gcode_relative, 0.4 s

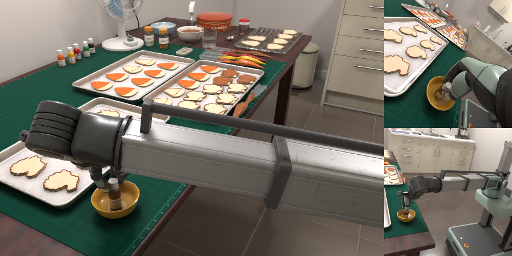R 808 176 78, 4 -5 -100, 3 -100 5, 15, tips 16 33 124, 24 62 125, 7 64 125, -10 43 55. Camera 407 583 535, 40 -76 -51, -88 -47 0

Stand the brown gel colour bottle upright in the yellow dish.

G91 G1 X0.2 Y0.0 Z49.7 A0.0 B0.0 C0.0 S40.7
M100 (thumb) -1.1 -13.6 0.0
M100 (index) 0.1 13.2 0.0
M100 (middle) 0.0 11.8 0.0
M100 (ring) 0.0 -1.4 6.8
